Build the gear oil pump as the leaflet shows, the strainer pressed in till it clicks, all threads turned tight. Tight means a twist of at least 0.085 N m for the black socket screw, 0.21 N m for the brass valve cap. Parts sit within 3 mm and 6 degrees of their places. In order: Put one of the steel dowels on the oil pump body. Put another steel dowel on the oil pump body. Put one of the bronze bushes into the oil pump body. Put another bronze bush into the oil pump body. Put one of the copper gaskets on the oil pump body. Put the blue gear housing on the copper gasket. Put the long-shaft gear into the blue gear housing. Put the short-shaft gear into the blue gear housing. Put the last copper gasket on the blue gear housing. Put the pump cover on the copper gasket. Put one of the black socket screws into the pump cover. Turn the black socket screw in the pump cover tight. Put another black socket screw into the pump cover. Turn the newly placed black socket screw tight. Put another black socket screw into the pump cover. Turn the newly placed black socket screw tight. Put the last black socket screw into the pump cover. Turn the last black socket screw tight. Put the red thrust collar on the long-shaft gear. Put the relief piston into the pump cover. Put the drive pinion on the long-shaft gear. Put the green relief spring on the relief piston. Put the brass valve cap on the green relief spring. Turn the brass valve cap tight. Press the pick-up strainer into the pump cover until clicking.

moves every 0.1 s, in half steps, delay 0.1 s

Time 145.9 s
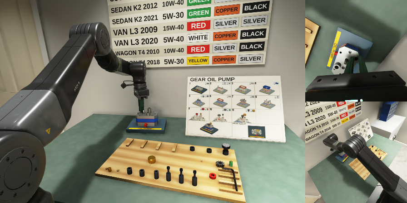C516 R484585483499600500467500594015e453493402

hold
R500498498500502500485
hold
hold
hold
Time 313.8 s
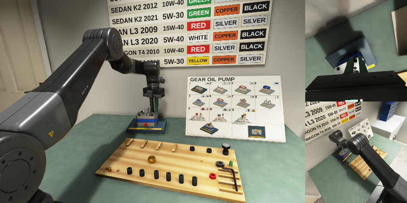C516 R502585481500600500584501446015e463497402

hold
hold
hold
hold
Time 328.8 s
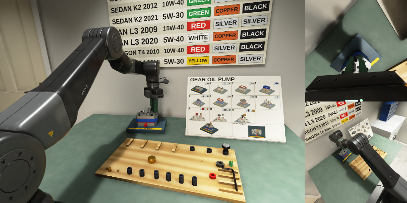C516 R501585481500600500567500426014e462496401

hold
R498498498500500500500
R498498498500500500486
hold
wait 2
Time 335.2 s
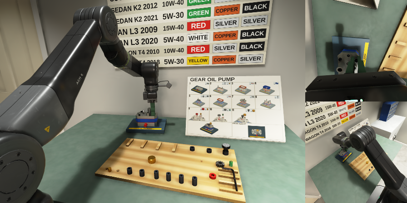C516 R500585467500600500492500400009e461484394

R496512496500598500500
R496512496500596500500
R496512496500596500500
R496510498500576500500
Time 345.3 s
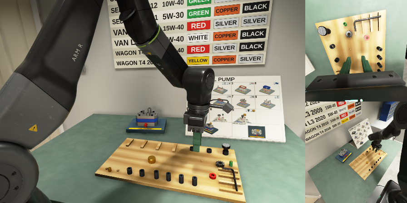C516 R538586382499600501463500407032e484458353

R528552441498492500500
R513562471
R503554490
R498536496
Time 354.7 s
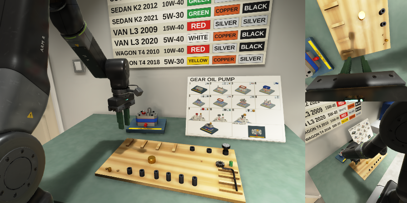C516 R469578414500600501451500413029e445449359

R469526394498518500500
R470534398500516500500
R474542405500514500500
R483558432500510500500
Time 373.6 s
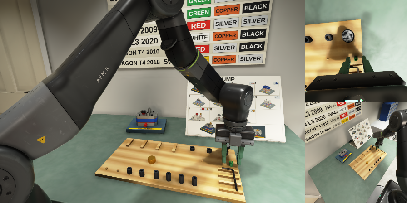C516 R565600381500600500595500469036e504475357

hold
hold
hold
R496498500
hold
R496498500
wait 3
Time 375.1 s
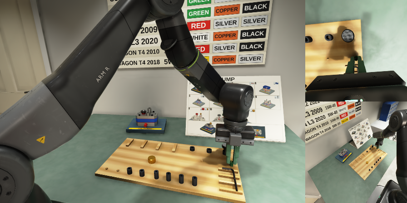C516 R565599381500600500595500469010e504475357

hold
R498498500500500500496
hold
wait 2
R496474500
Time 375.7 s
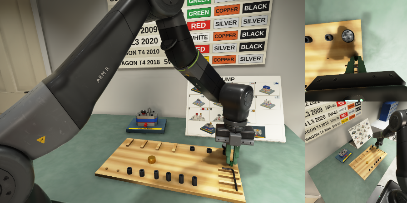C516 R565599381500600500595500469010e504475357

R494448501
R482428518500498500500
R470426539
R453442563500498500500
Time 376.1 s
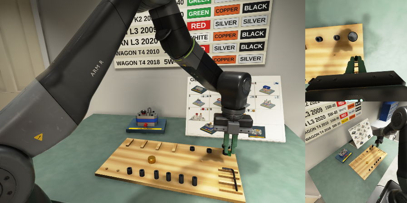C516 R563588384500600500595500470010e500470355

R441464580500496500500
R434476588500496500500
R434478588500496500500
R434476588500496500500
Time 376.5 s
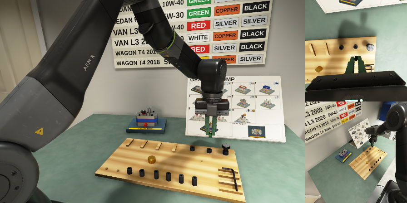C516 R550581401500600500596500472010e490465360

R434476588502496500500
R434478588502496500500
R435478586
R434478588500496502500
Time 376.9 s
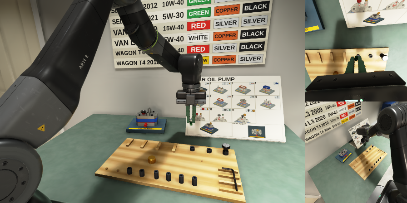C516 R537576421500600500597500475010e481465368

R436478588
R436480588500496500500
R434478588502496500500
R434478588502496500500
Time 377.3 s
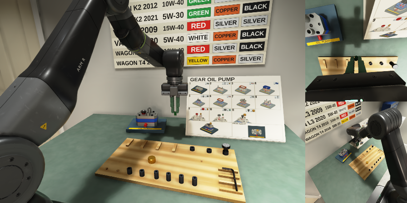C516 R523572440500600499597500478010e473468376

R435478586500496500500
R435478586500496500500
R436478588502496500500
R436480588502496500500
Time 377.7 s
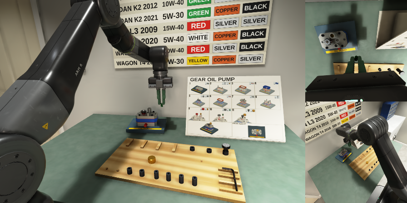C516 R509567459500600499598500480010e466473384

R437486584500496500500
R444510573500496500500
R458538558
R477548532
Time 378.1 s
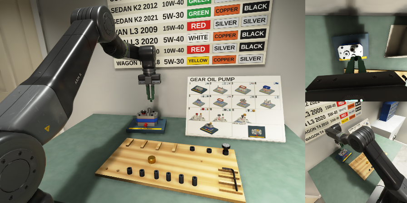C516 R497567477500600499599500483010e459483394

R491540509
R500520498
R500506496
hold
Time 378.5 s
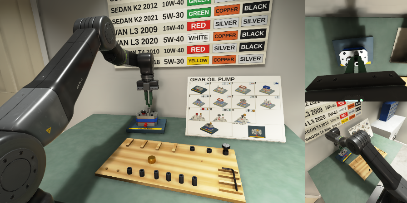C516 R495574480500600500599500483010e458489398

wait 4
R500498496
hold
R500498498
hold
hold
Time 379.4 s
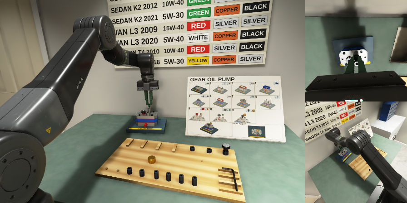C516 R495574479500600500599500483010e458489398

R500506498
R500516498502500500500
R500520498
R500520498
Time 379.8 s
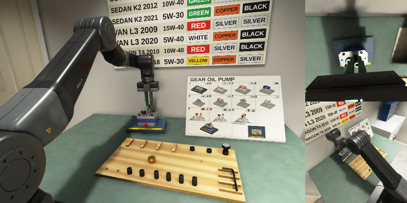C516 R495576479500600500599500483010e459489399

hold
R500518498
hold
hold
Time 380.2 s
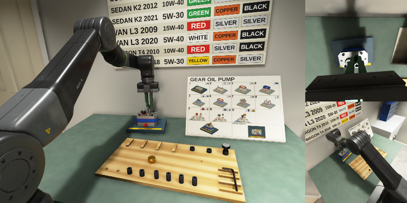C516 R495577479500600501599500483010e459490399

R500504498
R500498498
R500496498
R498496500
R498496498
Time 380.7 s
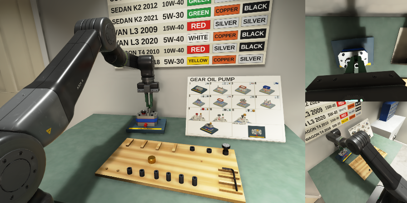C516 R495577480500600500599500483010e459490399

hold
R498498496
R498498496
R500498496
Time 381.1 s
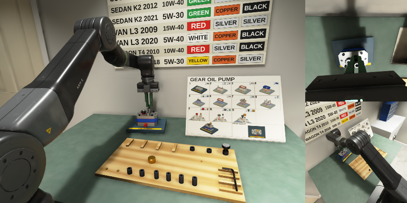C516 R495577479500600500599500483010e459489399

hold
R502498498
hold
R500498500
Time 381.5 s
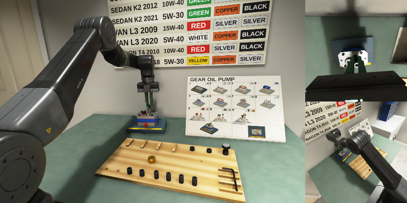C516 R495577479500600500599500483010e459489398

hold
hold
R498500498
hold
R498498498
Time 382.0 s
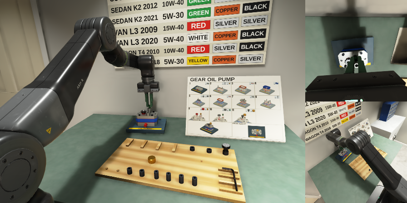C516 R495577479500600500599500483010e459490399

hold
hold
R500506498
R500512498
R498512498
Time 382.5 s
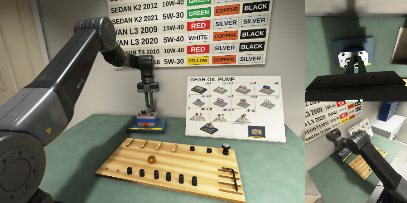C516 R495577479500600501599500483010e459490399

hold
hold
R500504498
R502498500
R500496500
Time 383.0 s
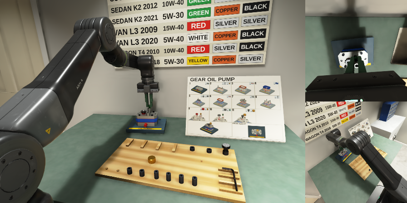C516 R495577479500600500599500483010e459490399

hold
R496498498
R496498498
R496498496
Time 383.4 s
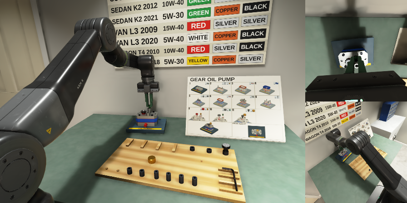C516 R495577480500600500599500483010e459490399

hold
R499498494
R501498494
hold
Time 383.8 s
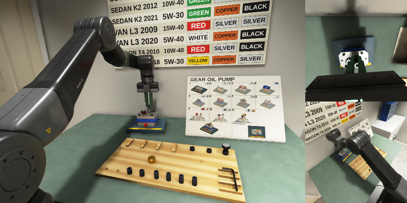C516 R495577479500600500599500483010e458489398

R502498496
R502500498
R502500498
R502498500
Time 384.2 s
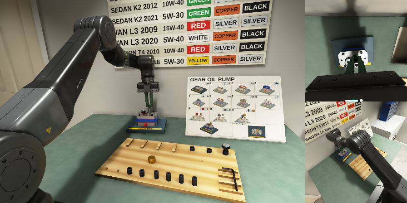C516 R495577479500600500599500483010e459489398

hold
R500498502
hold
R496498498
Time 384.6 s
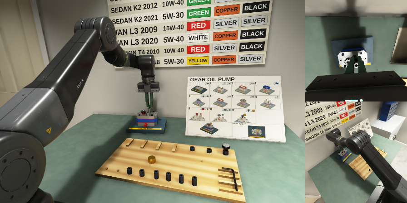C516 R496577479500600500599500483010e459490399

hold
hold
hold
R498506498
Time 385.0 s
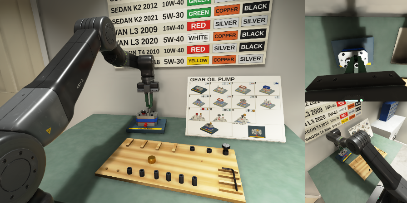C516 R495577479500600500599500483010e459490399

R498514498
hold
hold
R500504500
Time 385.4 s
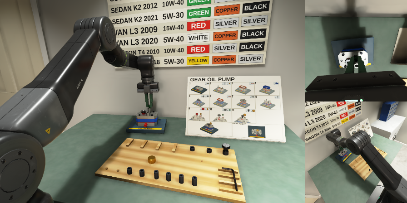C516 R495577479500600501599500483010e459490399

R502498500
R500496502
hold
R496498498
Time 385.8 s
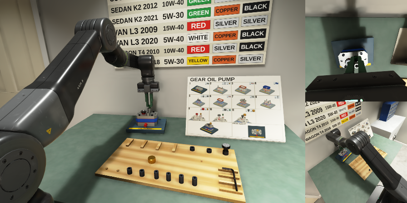C516 R495577480500600500599500483010e459490399

R494498495
R495498493
hold
R501498494
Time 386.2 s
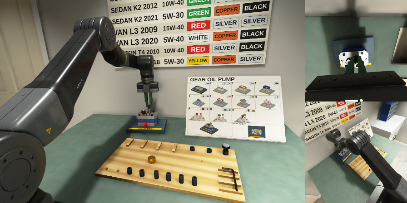C516 R494577479500600500599500483010e458490399

R501498494
R503498494
R502498496
R504498496
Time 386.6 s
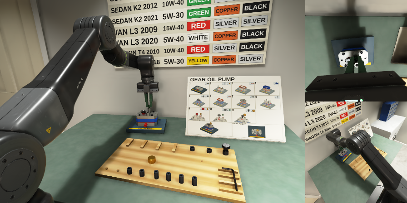C516 R495577479500600500599500483010e458489398

R504498498
R502500500
R500500502
R500498504
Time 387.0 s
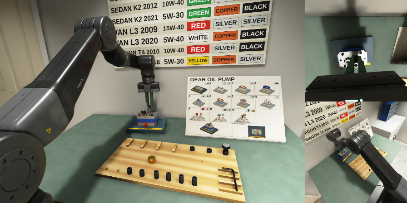C516 R496577479500600500599500483010e459489398

hold
R496498498
R494498495
hold
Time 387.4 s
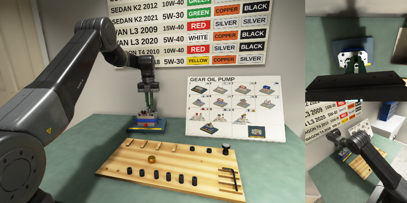C516 R495577479500600500599500483010e459490399

hold
hold
R500506498
R500512498
R500512496
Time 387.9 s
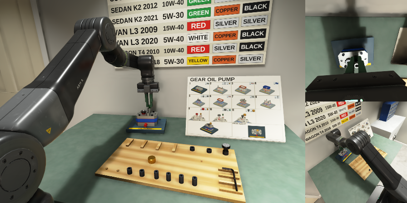C516 R495577479500600501599500483010e459490399

hold
hold
R498504498
R498494498
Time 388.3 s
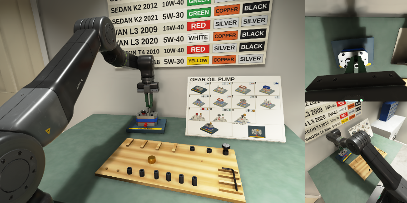C516 R495577479500600501599500483010e459490399

R498486496
R500480496
R500484496
hold
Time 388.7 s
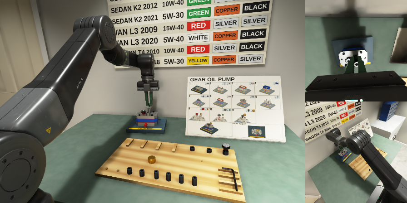C516 R495575479500600500599500483010e459489398

hold
hold
R496502496
R497508494
R496510496
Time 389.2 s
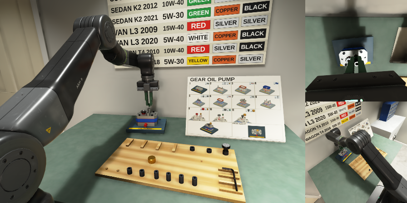C516 R495575479500600500599500483010e458488398

R498512498
R500514498
R500514498
R500512498
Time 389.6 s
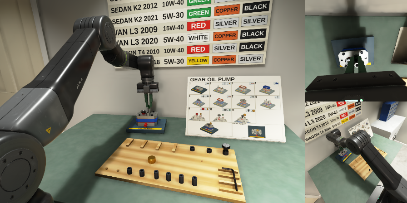C516 R495577479500600501599500483010e458489398

hold
hold
R500504498
R500498498
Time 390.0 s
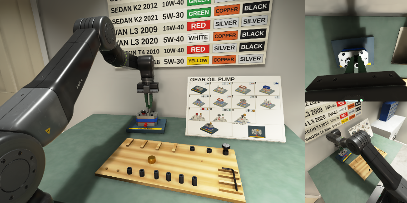C516 R495577479500600501599500483010e459489399

hold
R498496498
hold
R496498496
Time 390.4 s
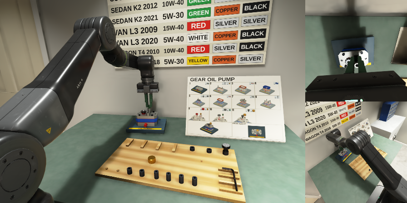C516 R495577479500600500599500483010e458489398

R498498496
R500498496
R502498496
hold
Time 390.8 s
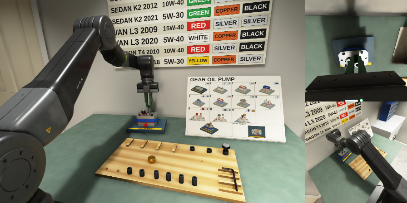C516 R495577479500600500599500483010e458489398

hold
R500498498
R500498500
hold
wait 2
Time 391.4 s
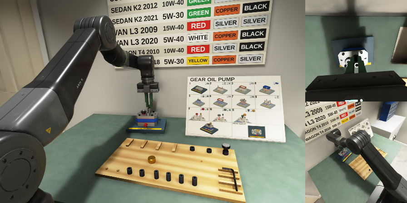C516 R495577479500600500599500483010e459489398

R498498498
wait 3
R498506498
R498512498
hold
hold
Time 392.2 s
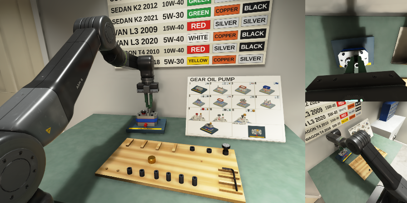C516 R495577479500600501599500483010e458489398

R500504498
R502500500
R500498500
hold
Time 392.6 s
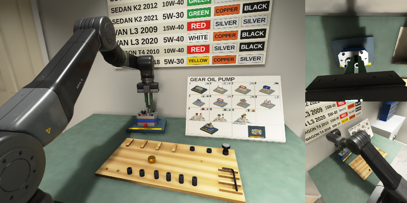C516 R495577479500600500599500483010e459490399

R496498498
hold
R496498496
hold
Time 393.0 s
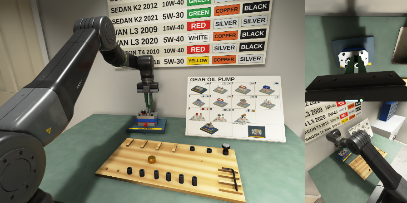C516 R494577479500600500599500483010e458489398

R499500494
hold
R503500494
hold
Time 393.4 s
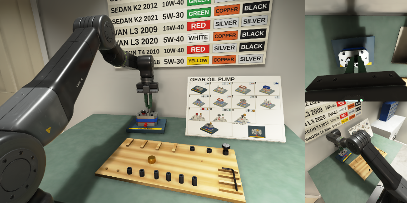C516 R494577479500600500599500483010e458488398

R502500498
R502500500
R502500500
R502500500
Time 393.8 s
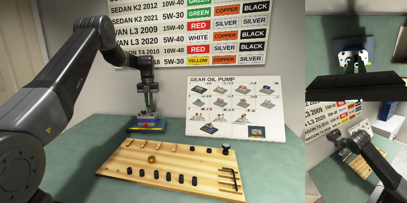C516 R495577479500600500599500483010e458489398

hold
R500500500
R498500500
R496500498
hold
